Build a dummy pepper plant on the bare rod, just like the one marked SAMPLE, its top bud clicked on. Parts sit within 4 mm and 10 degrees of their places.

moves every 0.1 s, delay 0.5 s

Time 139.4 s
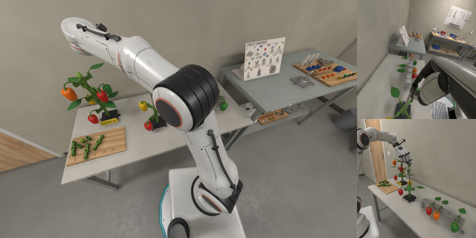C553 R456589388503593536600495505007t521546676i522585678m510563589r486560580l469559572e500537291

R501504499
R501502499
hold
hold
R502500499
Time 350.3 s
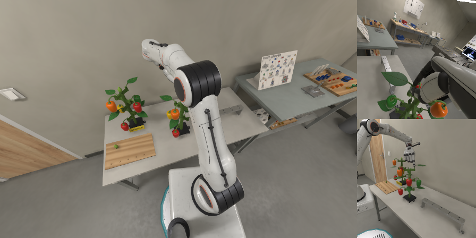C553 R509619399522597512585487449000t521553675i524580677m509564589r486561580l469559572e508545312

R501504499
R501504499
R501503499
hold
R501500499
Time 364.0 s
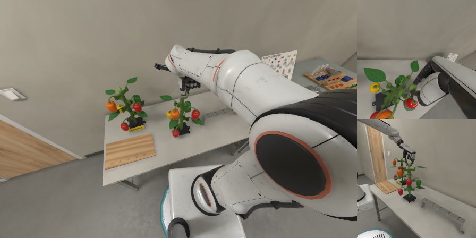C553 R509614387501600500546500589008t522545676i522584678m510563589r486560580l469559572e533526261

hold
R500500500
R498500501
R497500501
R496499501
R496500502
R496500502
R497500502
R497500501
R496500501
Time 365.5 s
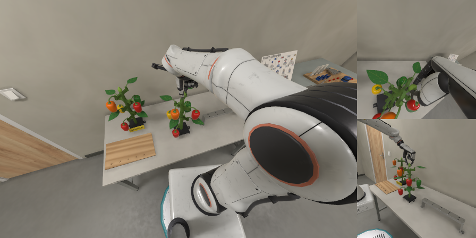C553 R505615389501600500546499589008t522545676i522584678m510563589r486560580l469559572e531526264

R502504500
R501505500
R500504499
hold
R501499499
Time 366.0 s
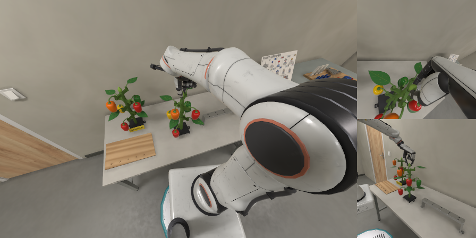C553 R504617389501600500546499589008t522545676i522584678m510563589r486560580l469559572e531526266

hold
hold
R501501499
R501502499
R501504500
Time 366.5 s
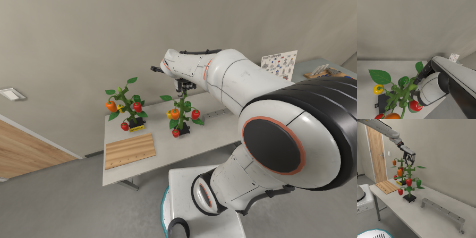C553 R504619390501600500545499589008t522545676i522584678m510563589r486560580l469559572e531526266

R501504500
R501504499
R501505499
R500506499
R501508499
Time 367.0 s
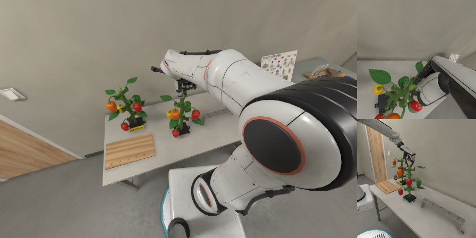C553 R504619390501600500545499589008t522545676i522584678m510563589r486560580l469559572e530526266

R500508499t503514496m500501500r499502499
R500500500500500500500
hold
hold
R500500499
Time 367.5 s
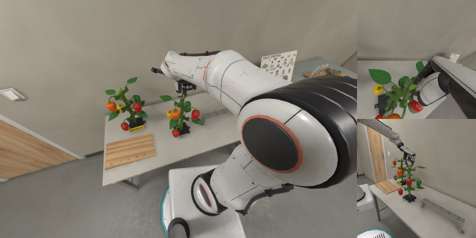C553 R504620390501600501546499589008t521545676i522584678m510563589r486560580l469559572e530526267

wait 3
R500500499
R500499499
R500498499
R500497499
R500496499
hold
R500499499
hold
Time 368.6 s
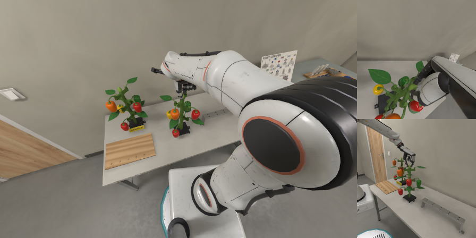C553 R504620389501600501545499589008t522545676i522585678m510564589r485561579l469559572e531526266

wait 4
Rt501508498i501492498
Rt500501500i500499500
R500498499t500499500i500501500l500500501
Rt500498500i500501500l500500501
Rt500498500i500501500l501500500
Rt501497500i500502500l501500500
Rt500493500i499510499m500500503r500499502l500499502
Rt500494500m499498509r500497508l501496504
Rt499497500i499506499m499499506r500498506l501497507
Ri500501500m499498509r500498509l501499504
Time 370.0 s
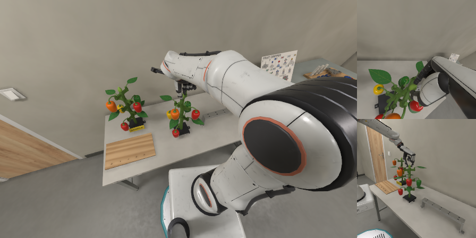C553 R504620390501600501545499589012t521543676i522587679m510564589r485562579l469559573e531526266

Rm500501505r500499507l501500503
Rm500502505r500498506l501500502
Rm500500503r500500503l501500502
Rm500500503r500500502l501500502
Rl501500503
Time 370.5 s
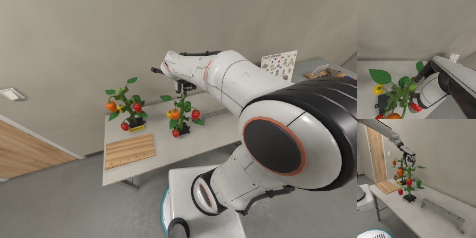C553 R504620390501600501545499589021t521537676i521597678m509562597r485559587l469556579e531526266

R501496500t501494500i500505500m500500502
R501489500t501492500i500507500m500499502l500500503
R501480499
R502473496t500497500
R503471489
R506475477
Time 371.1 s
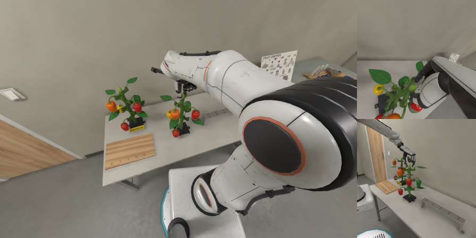C553 R504620390501600501545499589021t521537676i522597678m509563603r486558594l470556583e531526266

R508480465
R510480456
R511480454
R510483460
R508487469
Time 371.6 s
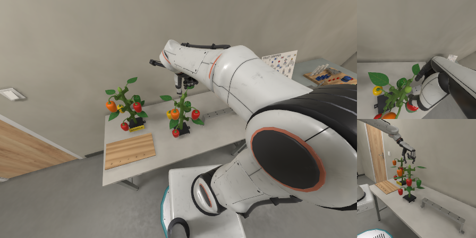C553 R504608386501600501545499589032t522530676i522603678m509562605r486557594l469556585e534526258

R505491478
R503495487
R502498495
hold
hold
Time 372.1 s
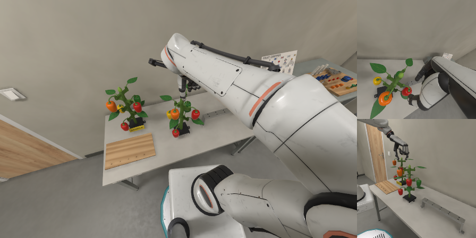C553 R509598365501600503545498589032t522530676i522603678m509562605r486557594l469556585e544530239

hold
hold
hold
R500501500
hold
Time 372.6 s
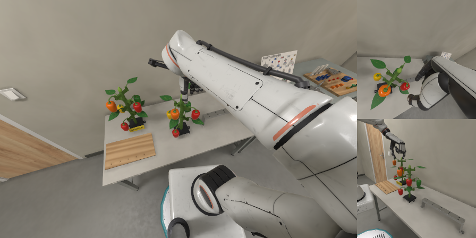C553 R510596360501600501545499589032t522530676i522603678m509562605r486557594l469556585e546531236

hold
hold
hold
hold
hold
hold
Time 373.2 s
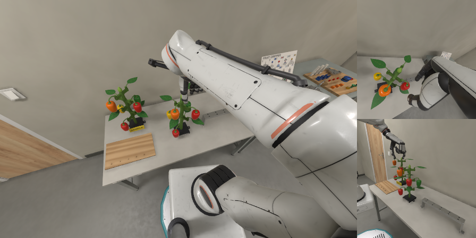C553 R510596360501600501545499589032t522530676i522603678m509562605r486557594l469556585e546531236

hold
hold
hold
hold
hold
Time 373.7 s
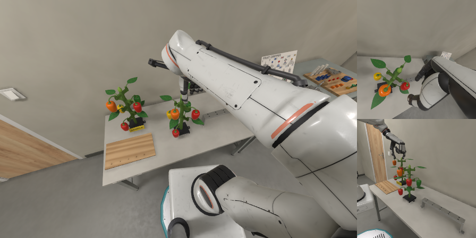C553 R510596360501600501545499589032t522530676i522603678m509562605r486557594l469556585e546531236

hold
hold
hold
hold
hold
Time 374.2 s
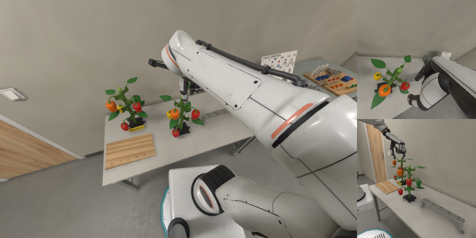C553 R510596360501600501545499589032t522530676i522603678m509562605r486557594l469556585e546531236

done
